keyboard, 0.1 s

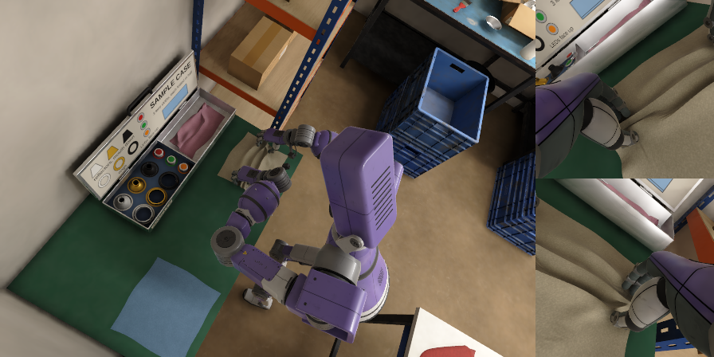R 291 1160 642, 1 100 0, -87 1 50, 40, tips 18 30 125, 21 87 125, 4 85 125, -13 88 122. L 203 1158 481, 1 100 0, 87 -1 -48, 28, tips 19 -33 125, 21 -74 126, 4 -78 126, -13 -74 122. Base. Camera 1175, 23 89 39, 97 -25 0

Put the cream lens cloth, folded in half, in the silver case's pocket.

L> x10 index 0 5 -1 middle 0 3 -1 ring 0 4 -1
